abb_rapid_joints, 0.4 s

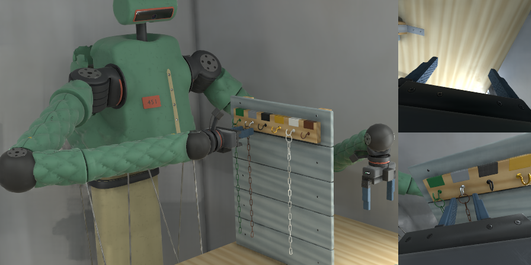R joints 70 53 -83 131 -17 17 -88, 544 33 1231, -8 100 0, 100 8 0, 34. L joints 36 33 -23 96 45 -116 25, 809 353 981, 0 0 -100, 0 100 0, 110. Torso joints 803. Camera 2022 -1320 1708, -76 60 -23, 63 77 -5
T_ROB_R: MoveAbsJ [70.4,53.2,-83.4,131.3,-16.7,17.1,-88.4], vmax, fine, tool0;
T_ROB_R: g_MoveTo 34.0;
T_ROB_L: MoveAbsJ [36.4,32.9,-23.1,95.6,44.6,-115.7,24.9], vmax, fine, tool0;
T_ROB_L: g_MoveTo 110.0;
Set_torso [802.6];

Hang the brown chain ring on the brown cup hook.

T_ROB_R: MoveAbsJ [70.9,52.0,-84.0,131.2,-17.2,15.8,-87.9], vmax, fine, tool0;
T_ROB_L: MoveAbsJ [36.3,32.9,-23.0,95.7,44.7,-115.8,25.0], vmax, fine, tool0;
